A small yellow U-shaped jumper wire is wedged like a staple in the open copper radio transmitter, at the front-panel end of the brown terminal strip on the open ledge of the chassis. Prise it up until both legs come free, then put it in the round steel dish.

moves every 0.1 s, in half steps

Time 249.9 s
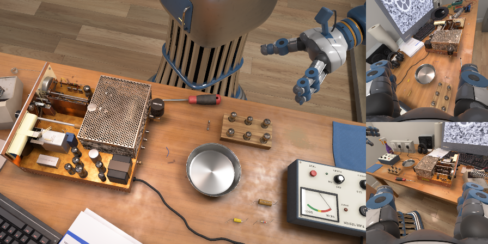C562 R445616441526539411404516479114t500428616i515570617m485570617e454528518 L564614347417544465473523593114t500572616i515429617m485429617e584520388

Li500501500m500501500
L482504493503496497500t500495500i500506500m500506500
L453510482506492492500t500488500i500512500m500512500
L424514473510488488500t500488500i500512500m500512500
L408518467513484484500t500489499i500511499m500511499
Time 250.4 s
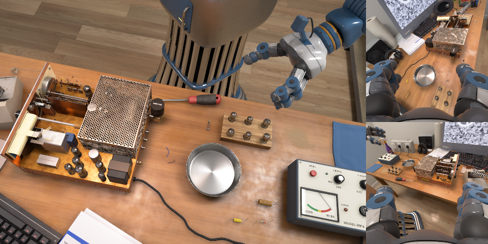C562 R445616441526539411404516479114t500428616i515570617m485570617e454528518 L552617343423551462468520593098t500562616i515441618m485441618e581518389

L400522471514482483500t500490499i500511499m500511499
L396522476515482481500t500489500i500511500m500511500
L394522482515480481500t500488500i500512500m500512500
L394522489514480483500t500488500i500512500m500512500
L394522497514482483500t500488500i500512500m500512500
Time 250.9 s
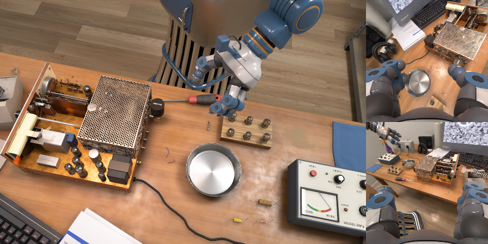C562 R445616441526539411404516479114t500428616i515570617m485570617e454528518 L523624337440568458455514588068t500547616i515456617m485456617e572516389

L394522505514482483500t500488500i500512500m500512500
L399520514514484486500t500488500i500512500m500512500
L410518523513488487500t500488500i500512500m500512500
L420518526510488488500t500488500i500512500m500512500
L427516531509488489500t500487500i500512500m500512500
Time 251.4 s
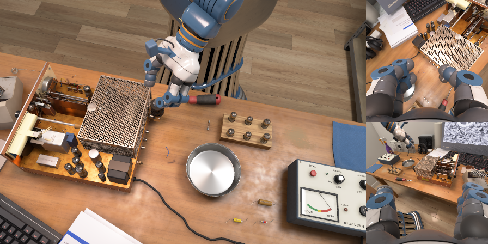C562 R445616441526539411404516479114t500428616i515570617m485570617e454528518 L497629342455580461445510583037t500530616i515471618m485471618e552518388

L430514533508488491500t500487500i500513500m500513500
L427512536506490489500t500487500i500513500m500513500
L420514549506490489500t500496498i500504498m500504498
L414516559509488489500t500498499i500502499m500502499
L412518565509488489500t500497499i500503499m500503499
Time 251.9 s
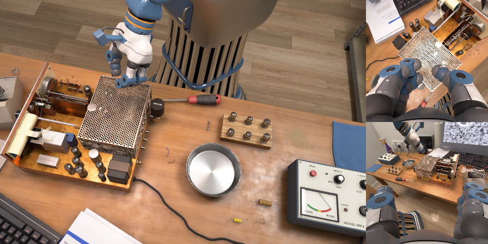C562 R445616441526539411404516479114t500428616i515570617m485570617e454528518 L475634355467587463437509577016t500520615i515481617m485481617e522520404

L413522566509488489500t500491497i500507498m500507498
L416530563510488488500t500485492i500513494m500513494
L418538560512488489500t500499501i500502501m500502501e444542522
L420546559510488490500t500500501i500501500m500501500e449548503
L425554555509488489500t500507504i500495503m500495503e451556491
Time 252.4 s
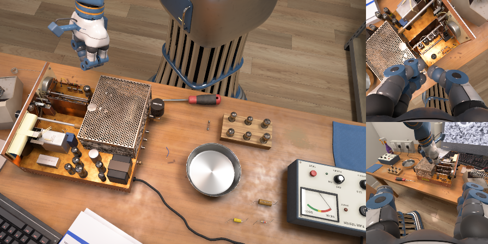C562 R445616441526539411404516479114t500428616i515570617m485570617e454528518 L452644371482593469429510570002t500513614i515487616m485487616e503531414

L434562550509488489500t500504502i500498501m500498501e454564484
L443560542509490492500i500499501m500499501e462566477
L462546528508494493500t500501501e475552477
L479530517505496497500e485534483
L490516510e493518487
